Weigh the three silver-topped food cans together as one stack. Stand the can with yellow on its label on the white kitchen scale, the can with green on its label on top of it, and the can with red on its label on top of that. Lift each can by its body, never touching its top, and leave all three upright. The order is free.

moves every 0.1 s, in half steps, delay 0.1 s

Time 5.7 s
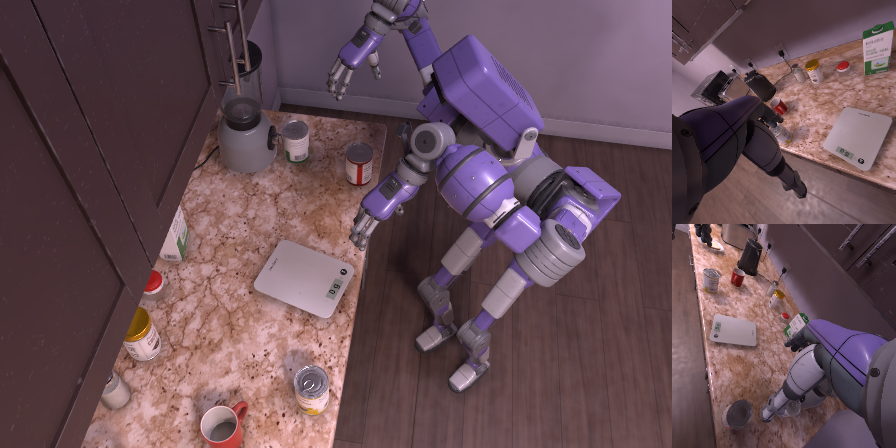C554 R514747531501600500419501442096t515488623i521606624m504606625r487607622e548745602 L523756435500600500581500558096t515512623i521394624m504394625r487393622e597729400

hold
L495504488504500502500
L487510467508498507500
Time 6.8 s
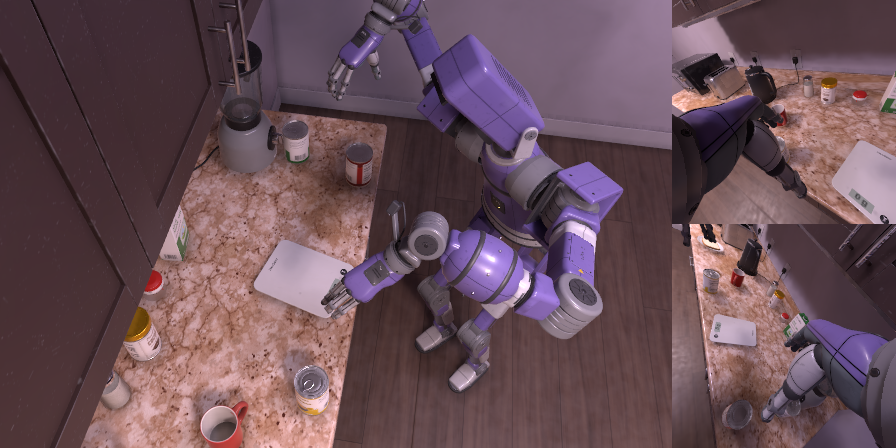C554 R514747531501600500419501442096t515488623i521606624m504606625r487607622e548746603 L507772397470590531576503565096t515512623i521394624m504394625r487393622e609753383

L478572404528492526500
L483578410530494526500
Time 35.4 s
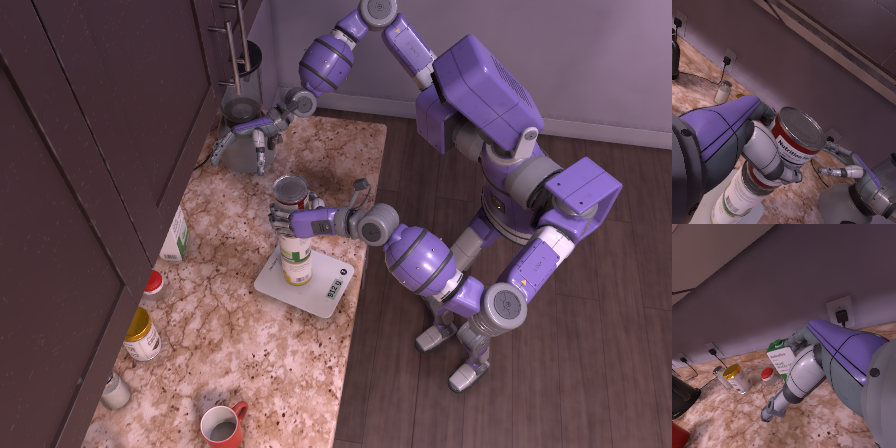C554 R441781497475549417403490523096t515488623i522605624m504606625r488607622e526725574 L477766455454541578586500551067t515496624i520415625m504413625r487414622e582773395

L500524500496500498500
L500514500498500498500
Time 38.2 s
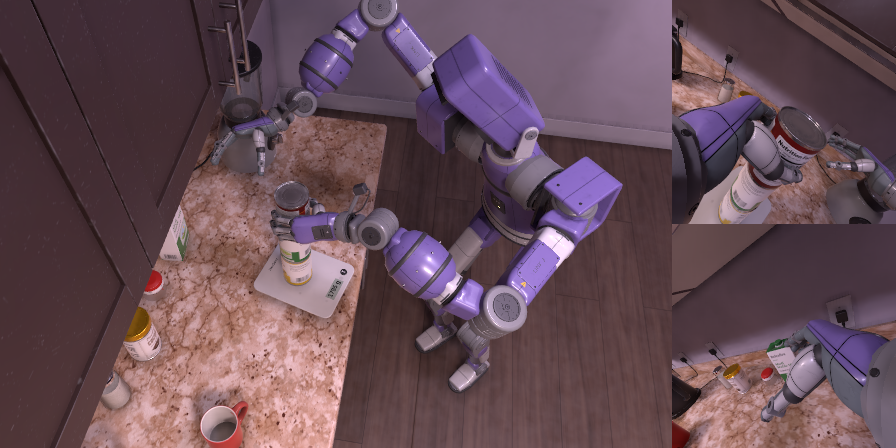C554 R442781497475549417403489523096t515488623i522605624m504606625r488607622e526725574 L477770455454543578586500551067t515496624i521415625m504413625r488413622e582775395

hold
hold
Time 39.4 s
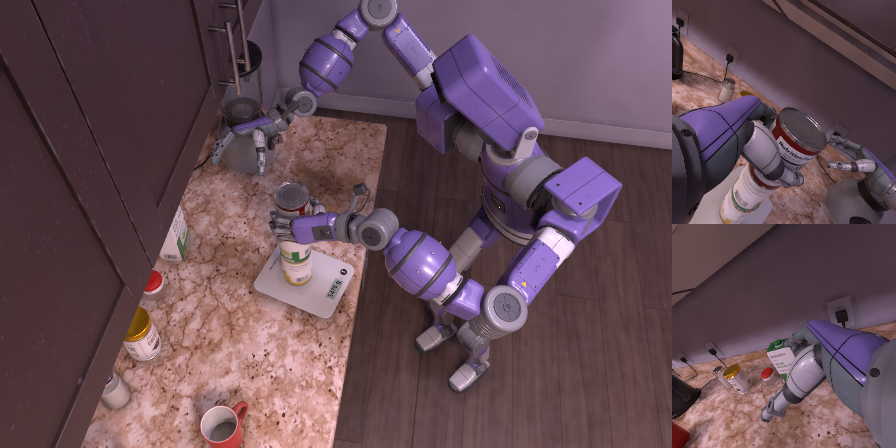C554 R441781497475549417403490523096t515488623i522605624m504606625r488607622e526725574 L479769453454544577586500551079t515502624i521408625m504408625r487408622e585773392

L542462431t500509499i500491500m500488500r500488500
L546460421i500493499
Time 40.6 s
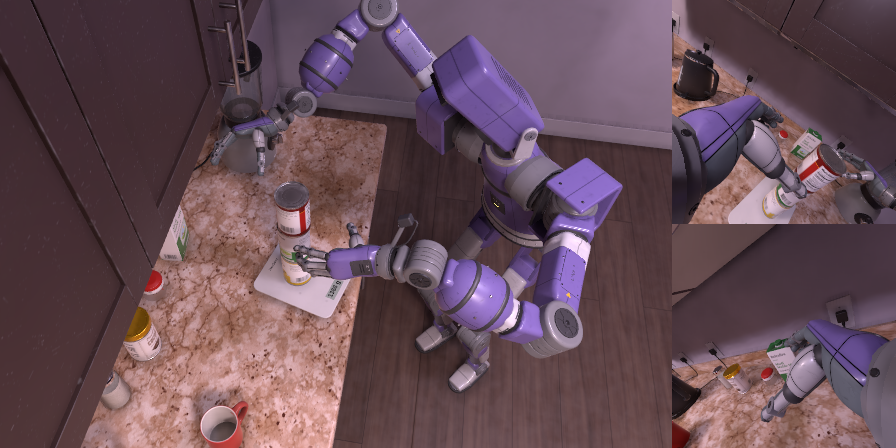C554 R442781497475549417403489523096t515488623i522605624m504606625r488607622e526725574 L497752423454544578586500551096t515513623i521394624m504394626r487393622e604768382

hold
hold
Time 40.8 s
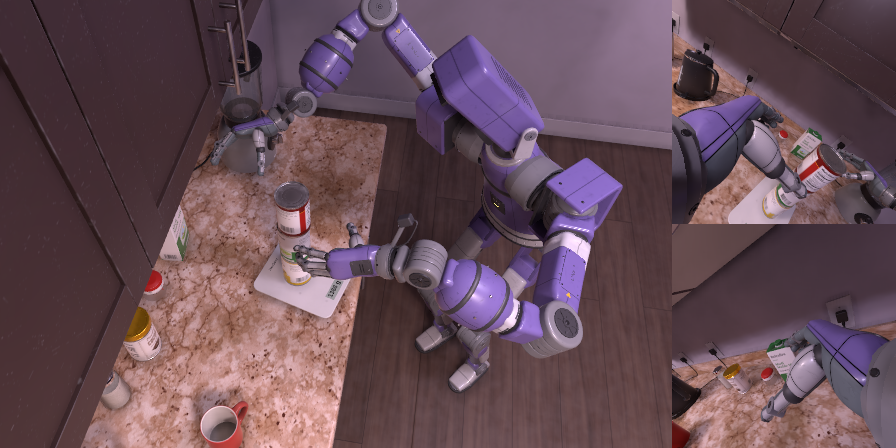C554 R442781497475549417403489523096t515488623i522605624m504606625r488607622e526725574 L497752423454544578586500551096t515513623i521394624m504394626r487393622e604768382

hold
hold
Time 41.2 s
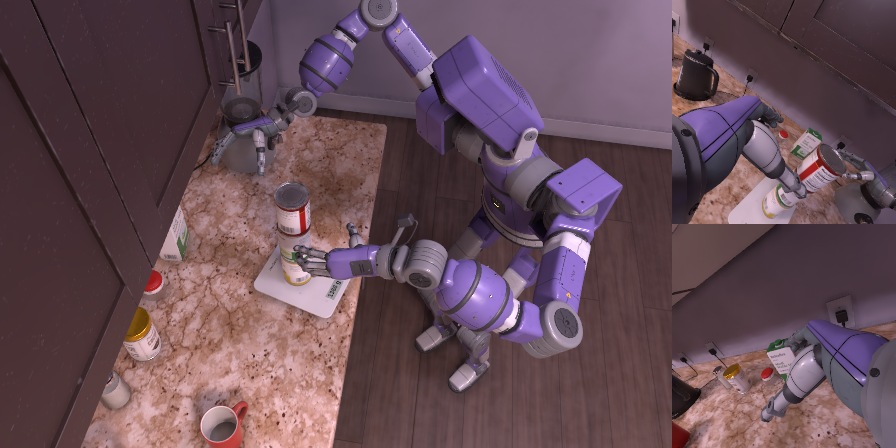C554 R442781497475549417403489523096t515488623i522605624m504606625r488607622e526725574 L497752423454544578586500551096t515513623i521394624m504394626r487393622e604768382

hold
hold
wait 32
done
